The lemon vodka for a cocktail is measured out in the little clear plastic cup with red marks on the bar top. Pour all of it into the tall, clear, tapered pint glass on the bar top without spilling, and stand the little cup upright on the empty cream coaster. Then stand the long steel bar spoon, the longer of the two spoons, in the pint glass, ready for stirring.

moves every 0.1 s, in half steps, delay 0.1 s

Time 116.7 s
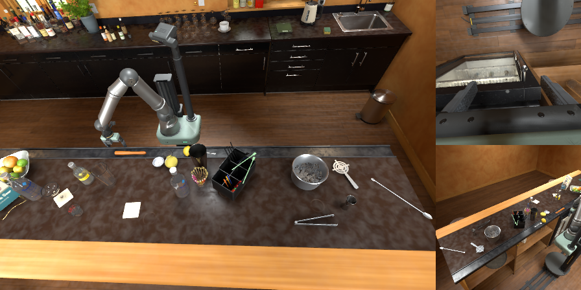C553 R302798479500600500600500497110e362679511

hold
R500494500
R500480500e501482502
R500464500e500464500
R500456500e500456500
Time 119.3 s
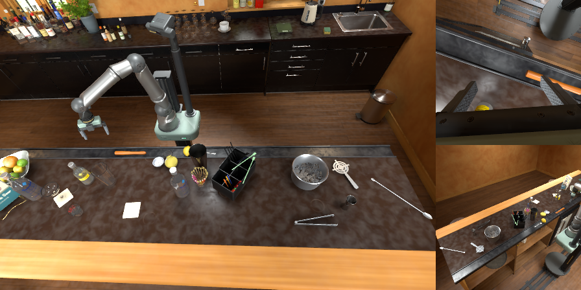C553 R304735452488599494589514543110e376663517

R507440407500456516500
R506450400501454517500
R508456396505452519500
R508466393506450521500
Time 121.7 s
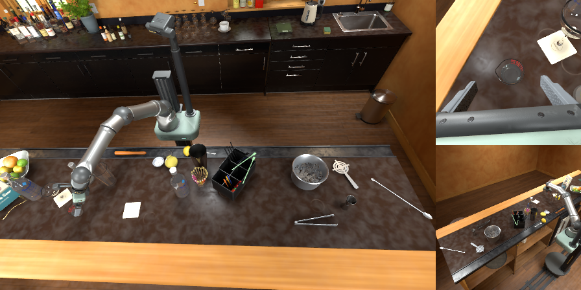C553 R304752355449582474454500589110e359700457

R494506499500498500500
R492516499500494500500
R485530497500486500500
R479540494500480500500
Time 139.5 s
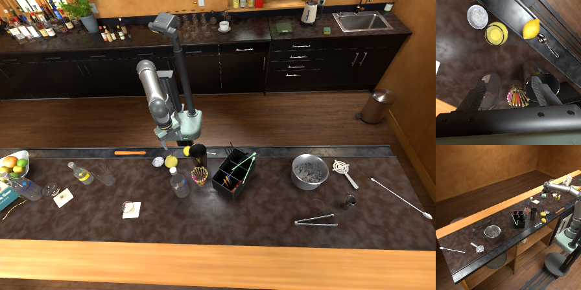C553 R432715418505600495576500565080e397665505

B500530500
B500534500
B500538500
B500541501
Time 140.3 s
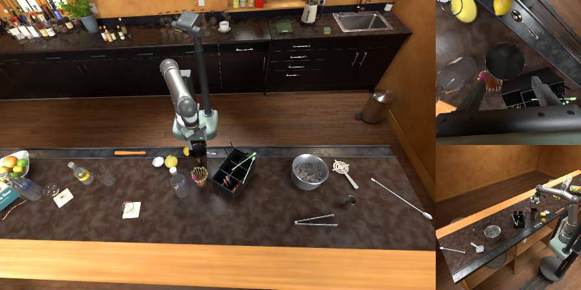C553 R467715417505600495576500565080e433665504

B500558500
B500561500
B500564501
B500566501
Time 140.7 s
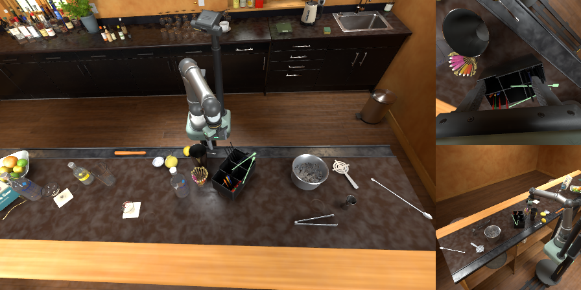C553 R493715416505600495576500565080e460665503

B500568500
B500569500
B500571501
B500572501
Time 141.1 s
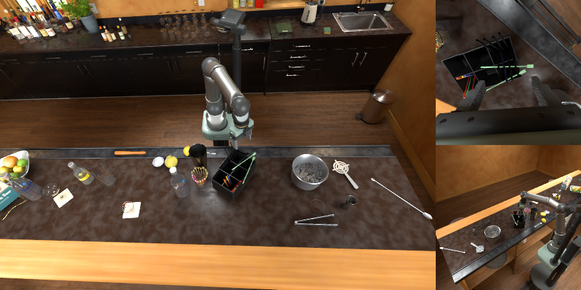C553 R524715415505600495576500565080e491665502

B500573500
B501573500
B501574500
B500574501
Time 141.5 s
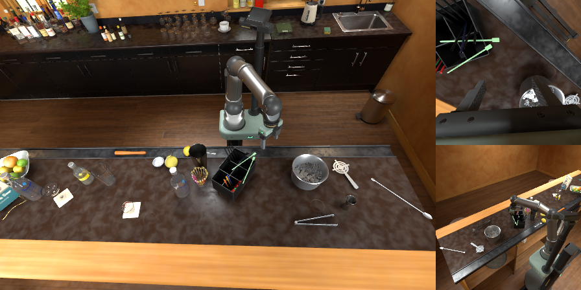C553 R556715414505600495576500565080e524665501

B500574501
B500573500
B500572500
B501570500
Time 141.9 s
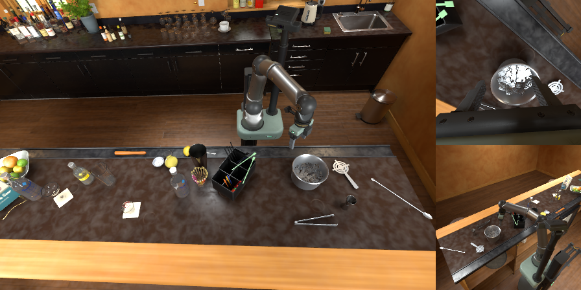C553 R589715413505600495576500565080e557665500

B501569500
B500568501
B500566501
B500564500
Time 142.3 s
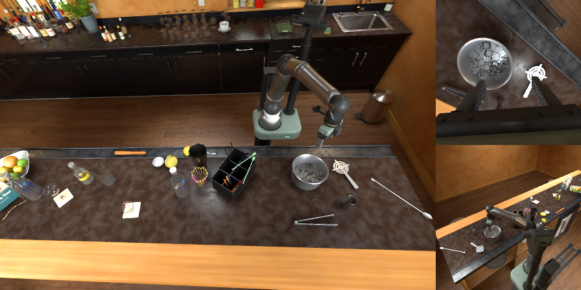C553 R620715412505600495576500565080e587665499

B500561500
B501558500
B501555500
B500552500
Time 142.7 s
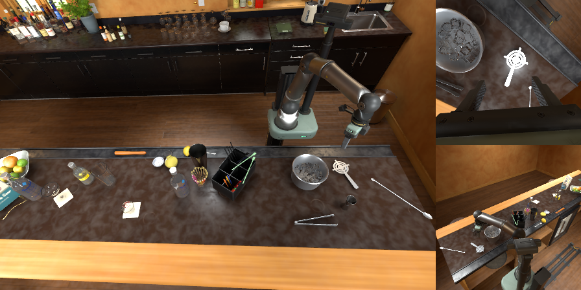C553 R647715411505600495576500565080e613665498

B500549501
B500545501
R499500498 B500541500
B501537500
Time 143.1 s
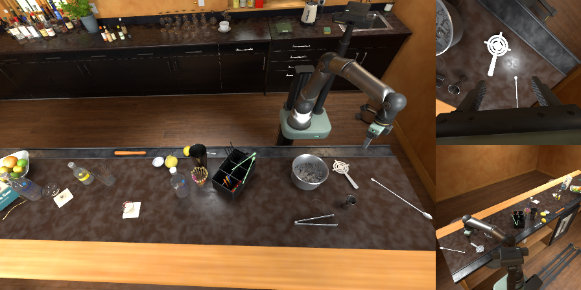C553 R668715411505600495576500565080e633665497

B501534500
B500530500
B500525500
B500520500
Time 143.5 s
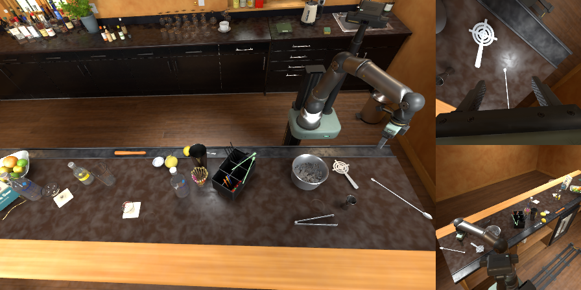C553 R683715410505600495576500565080e647665497

B500516500
B500511500
B500507500
hold
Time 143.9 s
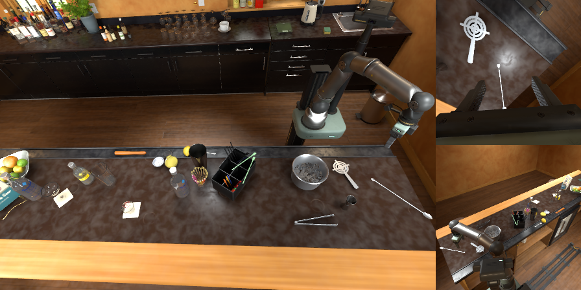C553 R689715410505600495576500565080e652665497

hold
hold
hold
hold
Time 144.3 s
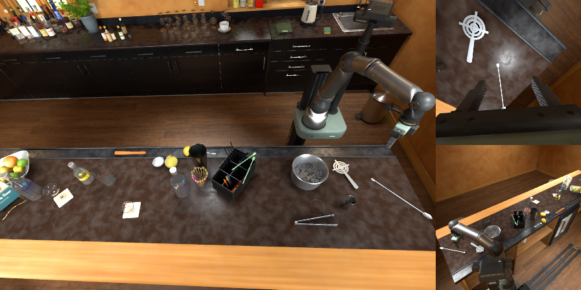C553 R689715410505600495576500565080e652665497

R504508492500500500471
R508520478
R516538459
R523554443
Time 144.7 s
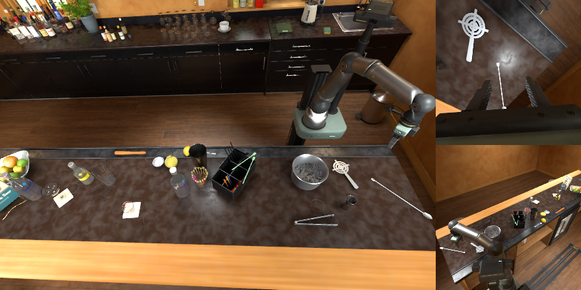C553 R690718407505600495576500565051e653666491

R527568432
R527574429
R529580431
R528584433
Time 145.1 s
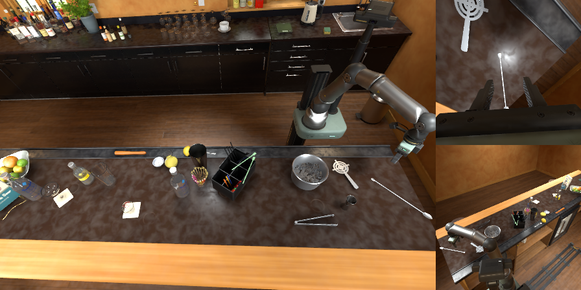C553 R696733392505600495576500565051e655674474

R525588439498502501500
R521592447
R516590459
R512582470
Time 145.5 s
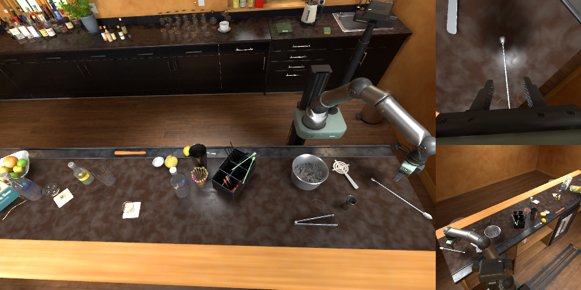C553 R702753379504600495576500565051e659683461

R506562485
R502538493
R499516498
hold
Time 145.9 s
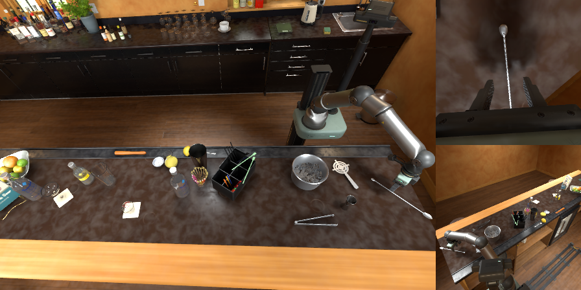C553 R703765376504600495576500565051e660686458

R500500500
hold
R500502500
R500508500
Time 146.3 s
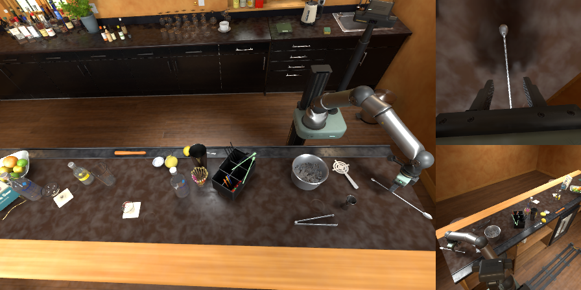C553 R703765376504600494576500565051e660686458

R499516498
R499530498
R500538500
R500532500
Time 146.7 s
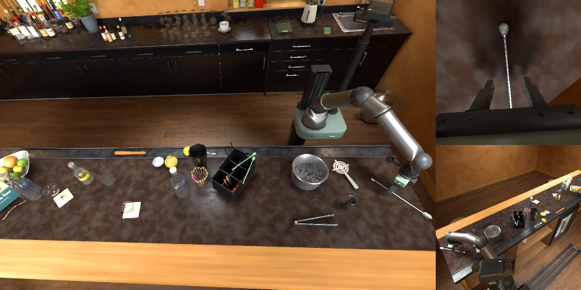C553 R702770376504600495576500565051e660687456

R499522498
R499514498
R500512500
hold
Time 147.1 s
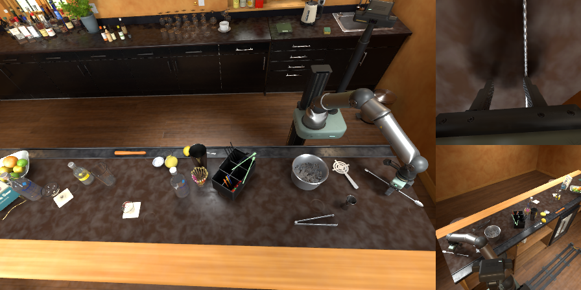C553 R702774376505600494576500565051e660688455

hold
R500494500
R500476503
R499464514
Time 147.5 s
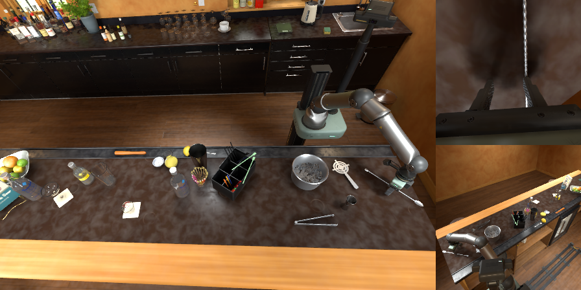C553 R702773376505600495576500565051e660688455

R495466529
R491482543500498500500
R490496552
R492508550
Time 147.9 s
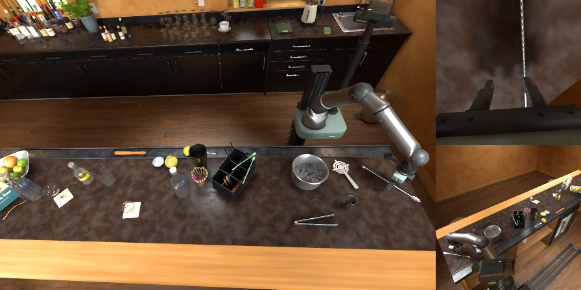C553 R701767383505600494576500565051e658681464

R494518541
R496528524
R499534508
R500528500
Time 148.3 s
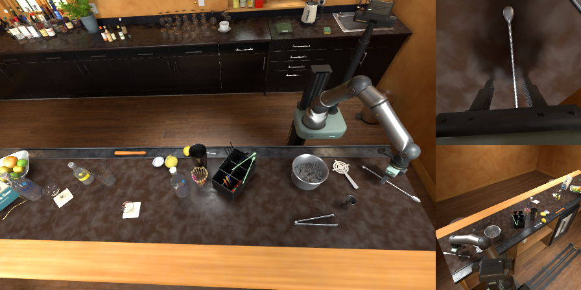C553 R700772390504600494576500565051e657679467

R500516500
R500506500
R500502500
hold
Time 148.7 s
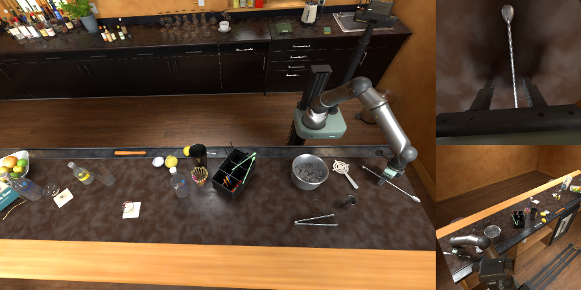C553 R700775390504600495576500565051e657679466

hold
R500502500500498500460
R500502500500498500460
R500502500500500500460
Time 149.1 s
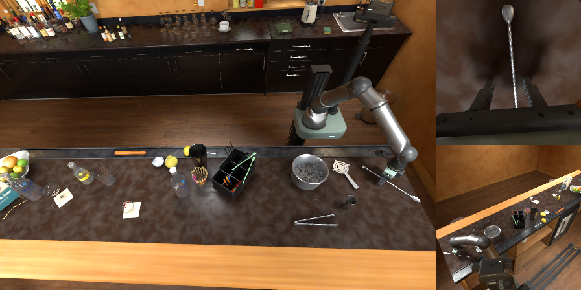C553 R700775390505600495575500566051e657679466

hold
hold
R500502500500500500460
hold
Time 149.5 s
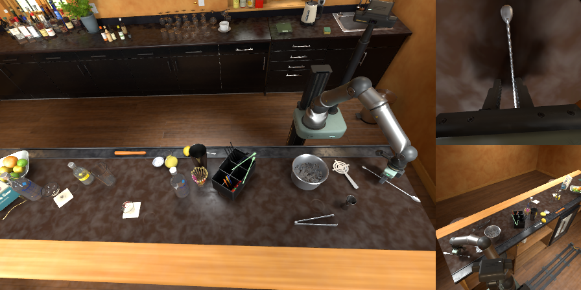C553 R700775391504600495575500566004e657679466

hold
hold
hold
R499488498
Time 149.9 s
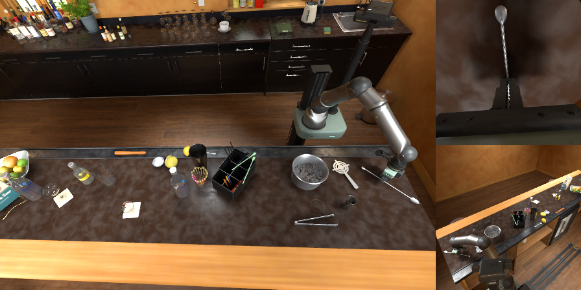C553 R700775390505600495575500566003e657679466

R494470499
R484446500497498503500
R470430501495494507500
R449420500494484515500
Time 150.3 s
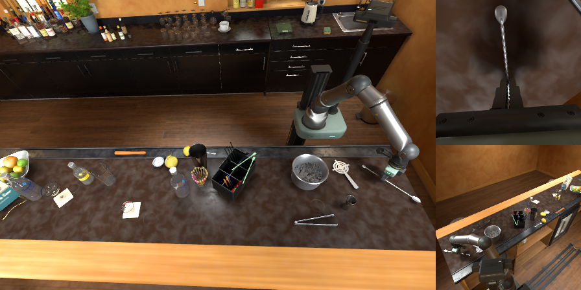C553 R697766390503600493574502567003e656676471

R431418497490478523500
R418422497490474529500
R411426498491472533500
R405432497491472533500
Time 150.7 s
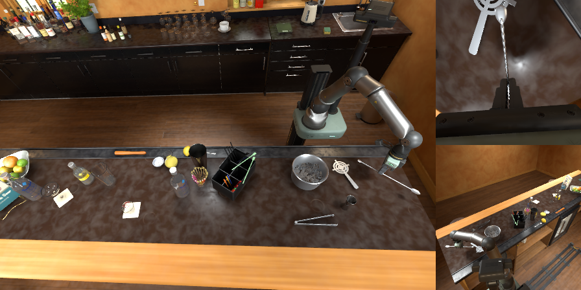C553 R682749390487598486559519578003e654670480

R402436497492474535500
R399438496495474535500
R401440495496474534500
R399444496496476534500
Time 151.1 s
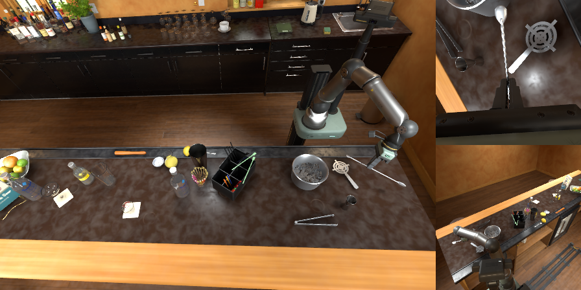C553 R660735389467591476535536587003e651667489

R398444498498478535500
R398446498500478536500
R396448499502480534500
R396450499501480533500
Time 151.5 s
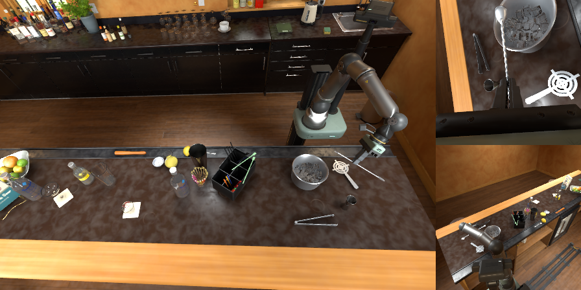C553 R637722389449580468509542590003e649665496

R395452497501482533500
R395452497504484533500
R395452497505484532500
R395454500505486532500
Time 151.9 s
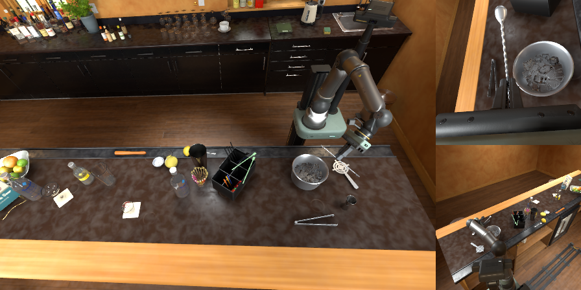C553 R614712388436566462486539591003e647664501

R396456499505488532500
R396456499504490530500
R395456500505490529500
R395458500507490528500
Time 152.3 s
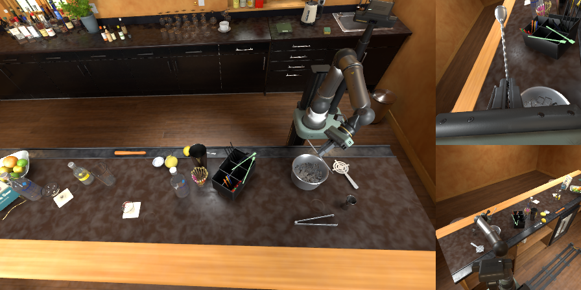C553 R590702388425552458470529591003e645663502

R396460499506492526500
R396460499506494526500
R395462500505494525500
R395462500506494523500
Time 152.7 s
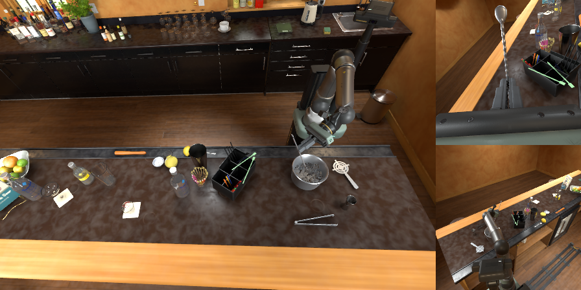C553 R567693388419539456460517590003e641664499

R395464500505496522500
R396464499504496520500
R398466501505496519500
R406470501504498515500e461514477
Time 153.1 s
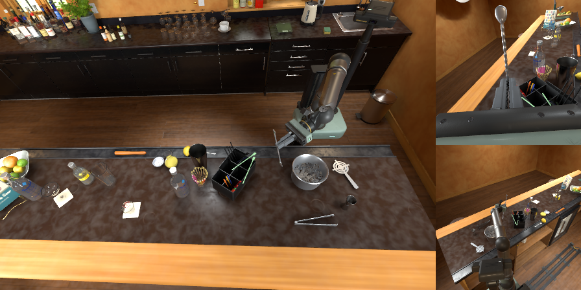C553 R546686388415528455455508589003e637666495

R420476500503498513500
R440482499502498509500
R463488499501500504500
R483492501500500503500
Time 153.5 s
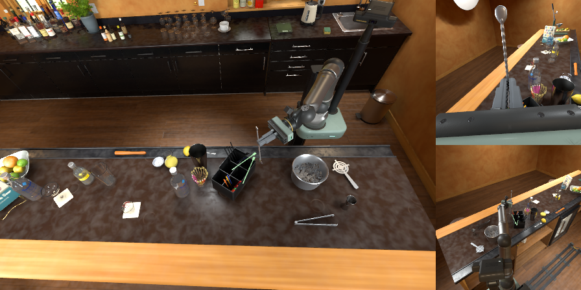C553 R528680388414522454453501588003e629669490

hold
hold
hold
hold
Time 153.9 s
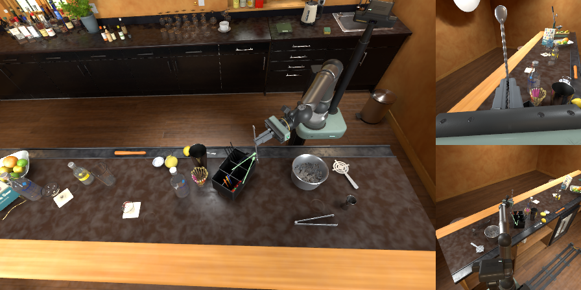C553 R526680388414521454453500588003e629669490

B500497500
B500492500
R497502500 B500486500
B500480500
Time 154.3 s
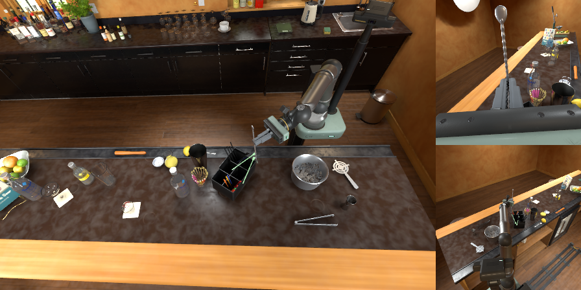C553 R523680388414521454453500588003e625669490

B500474500
B500469500
B499465500
B499460500
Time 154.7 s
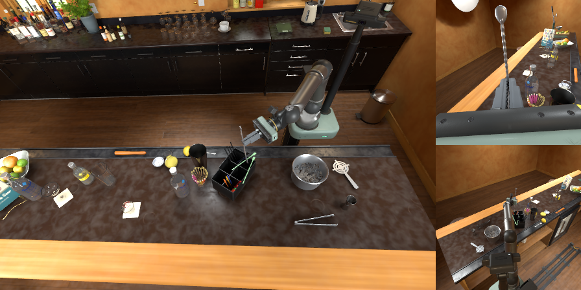C553 R510680389414521454453500588003e612669490

B500455500
B500450500
B500446500
B499443500
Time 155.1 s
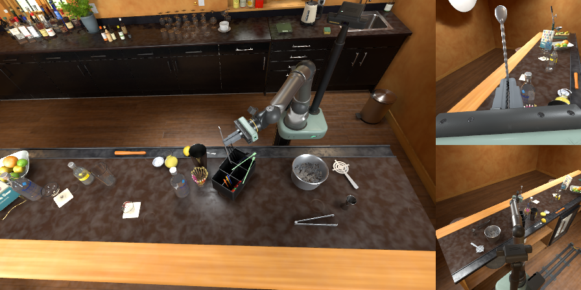C553 R488680389414521454453500588003e590669491

B499440500
B500437500
B500434500
B499432500
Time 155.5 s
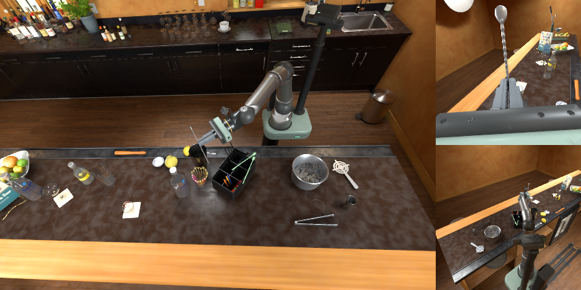C553 R460680390414521454453500588003e562669491

B499430500
B500429500
B499428500
B499427500
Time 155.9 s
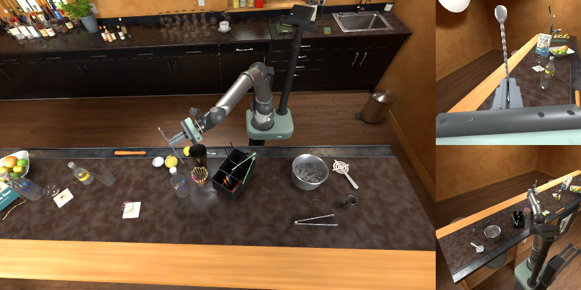C553 R433680391414521454453500588003e539669492

B500427500
B500428500
B499429500
B499431500
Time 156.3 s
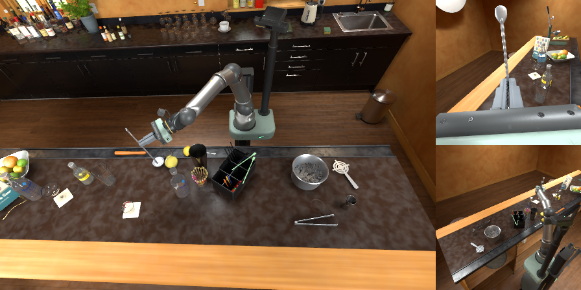C553 R396680392414521454453500588003e499669494

B500433500
B499435500
B499437500
B500440500
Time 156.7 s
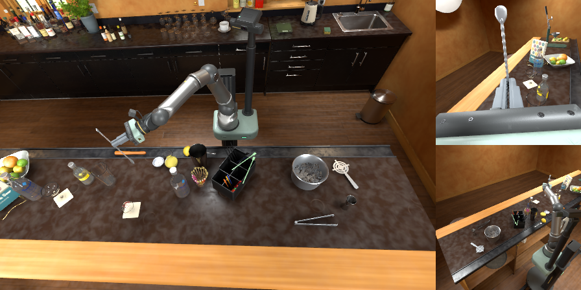C553 R367680394414521454453500588003e470669495

B500444501
B500448501
B499452500
B499456499
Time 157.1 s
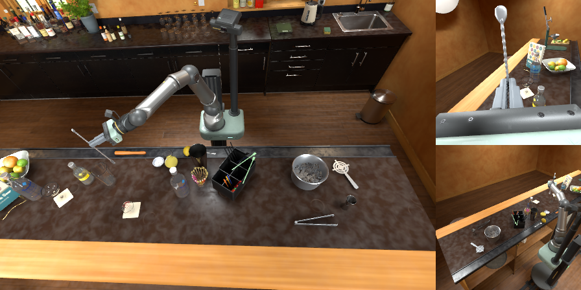C553 R344680394414521454453500588003e446669495

B500460500
B500466500
B500471500
B500477500
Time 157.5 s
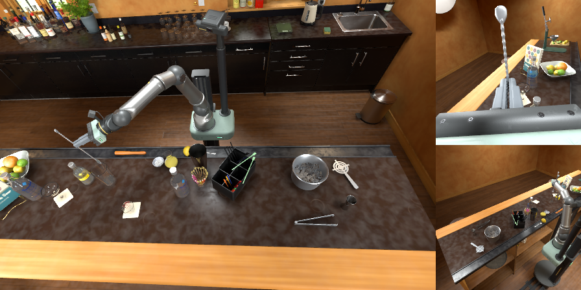C553 R328680394414521454453500588003e430669496

B499482500
B499487500
B501493500
hold
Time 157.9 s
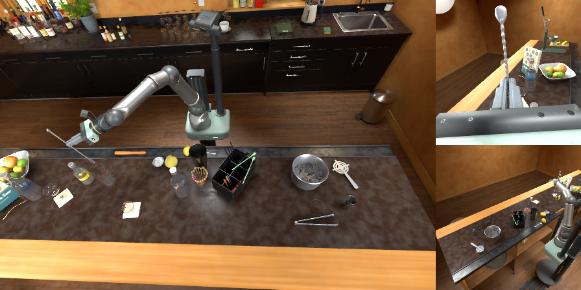C553 R322680395414521454453500588003e424669496

hold
hold
hold
hold
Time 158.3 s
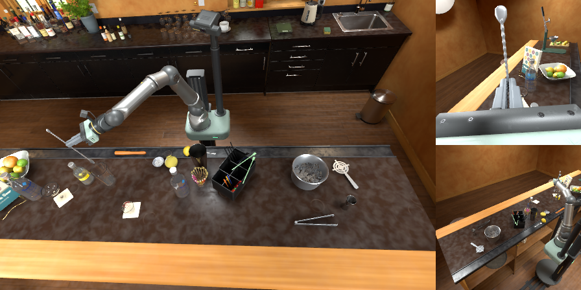C553 R322680394414521454453500588003e425669496

hold
hold
hold
R498512501
R494528502
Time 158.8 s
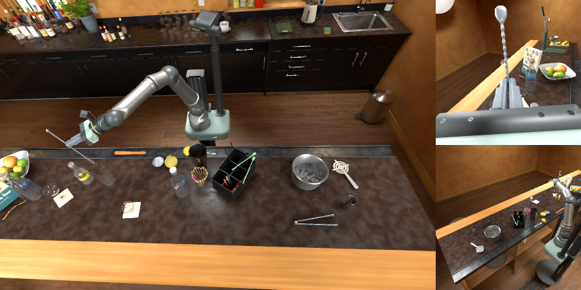C553 R322681395414521454453500588003e425669496

R494550502498500501500
R497566503500500503500
R498570501500500503500
R497568500
